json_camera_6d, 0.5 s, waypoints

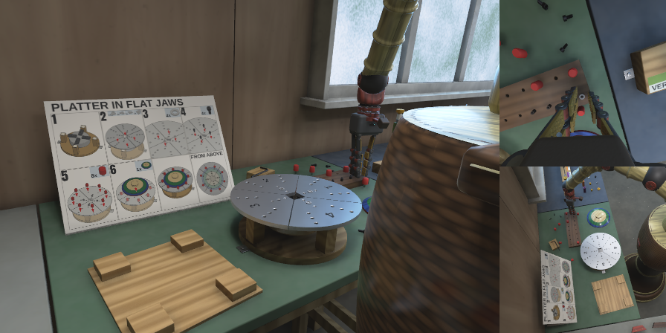R 353 11 1075, -3 95 31, 96 -6 27, 22. Camera 1202, 3 -95 -32
{"arm": {"position": [0.353, 0.011, 1.075], "rotation": [-0.279, -0.306, 0.910, 0.960, -0.061, 0.273], "gripper": 0.022}}

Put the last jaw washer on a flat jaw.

{"arm": {"position": [0.353, 0.010, 1.075], "rotation": [-0.279, -0.305, 0.911, 0.960, -0.063, 0.273], "gripper": 0.009}}
